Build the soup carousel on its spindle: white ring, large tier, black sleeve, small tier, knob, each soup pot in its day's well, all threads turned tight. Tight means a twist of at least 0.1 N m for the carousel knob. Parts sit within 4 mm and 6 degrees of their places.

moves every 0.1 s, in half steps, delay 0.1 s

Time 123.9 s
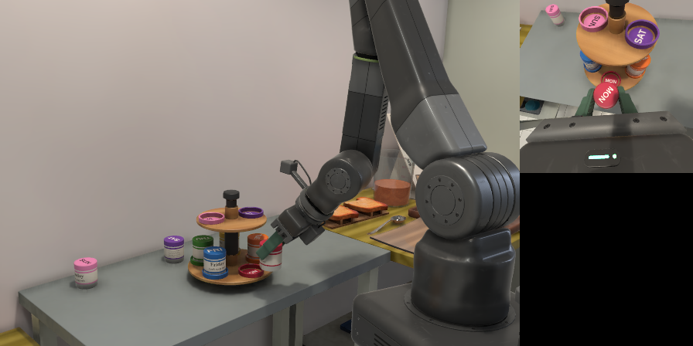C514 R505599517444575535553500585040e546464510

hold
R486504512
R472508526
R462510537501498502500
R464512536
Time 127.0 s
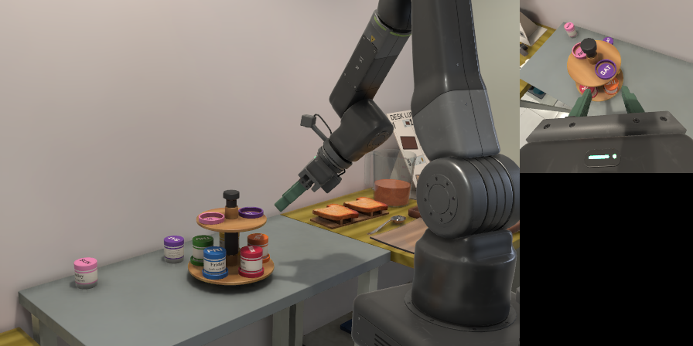C514 R513580539432571517524500597055e565451492

R464486594501468502500
R446494586501468502500
R429504571501468502500
R416512558501468502500
R407518537501468502500
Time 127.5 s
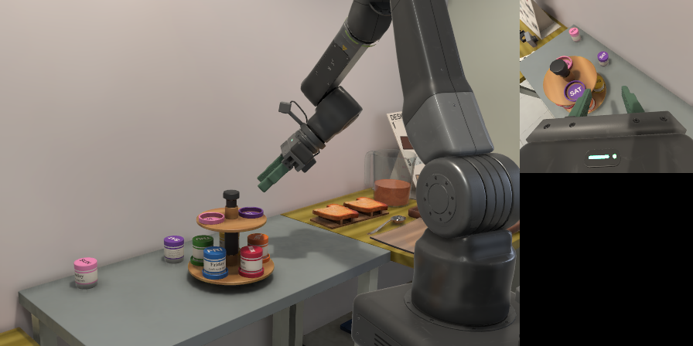C514 R497579563429570494491500600055e555462512

R402524522501468502500
R402530505501468502500
R405538494500470500500
R409544481500470500500
R413550474500470500500
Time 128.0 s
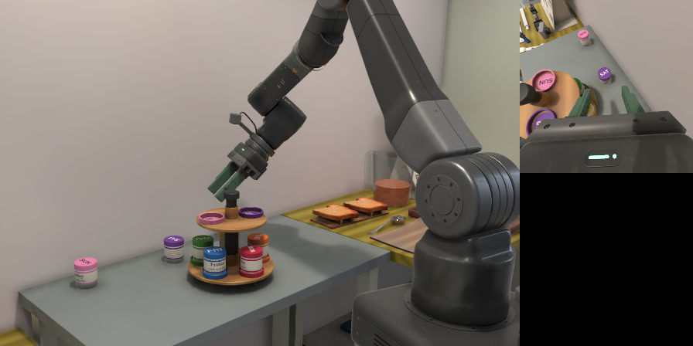C514 R473587565433570475465500594055e541473521

R424560469501474502500
R436566468501476502500
R455560472500480500500
R472548480502486499500
R488528489
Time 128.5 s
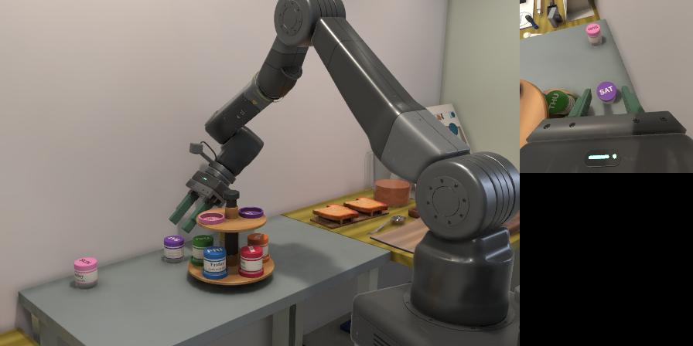C514 R456603557441571461445500583055e524489527

hold
hold
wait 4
R503498501
hold
hold
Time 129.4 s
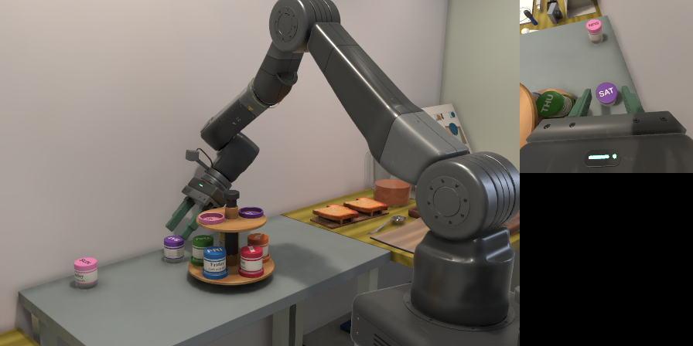C514 R455605557441571461444500583055e522492527

hold
R497514495500498500495
R491530489
R490534488
R492526491
R497512495
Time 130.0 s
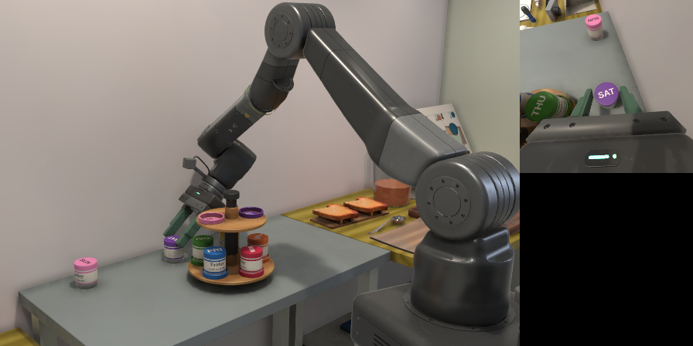C514 R453611555442571460443500582050e519496528

hold
R502498499
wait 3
R502498499498500501496
hold
R503498501500500500500
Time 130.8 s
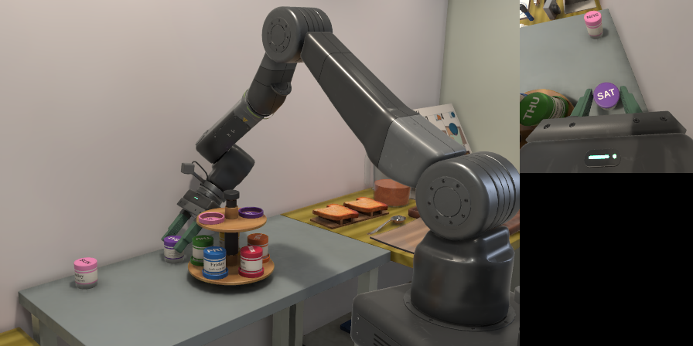C514 R452612555442571460443500582050e518497529

R502498499500500500496
hold
R502498499500500500496
hold
R502498499500500500496
